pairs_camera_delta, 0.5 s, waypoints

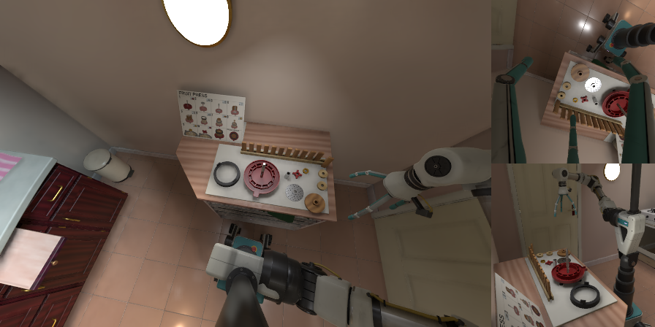R 447 135 613, 0 45 89, -95 -27 13, 175, tips 0 -96 200, 83 48 200, -83 48 200. Base. Camera 946, -1 -45 -89

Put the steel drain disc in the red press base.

position x=+25 y=+71 z=+47 rotation rx=+0.0 ry=-1.3 rz=+8.5 | base forward=+0 left=+0 turn_left=+0.0
